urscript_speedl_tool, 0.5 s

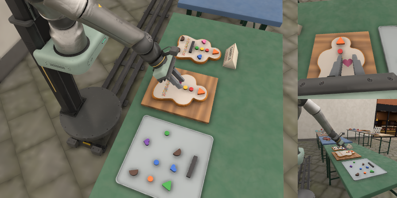R 126 690 561, 66 72 -20, -28 0 -96, 24. Camera 783, 0 82 57, 100 -1 0

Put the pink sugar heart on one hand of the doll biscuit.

speedl(in_tool([-0.006, -0.150, 0.078, -0.05, 0.00, 0.05]), a=5)
rq_move(210)
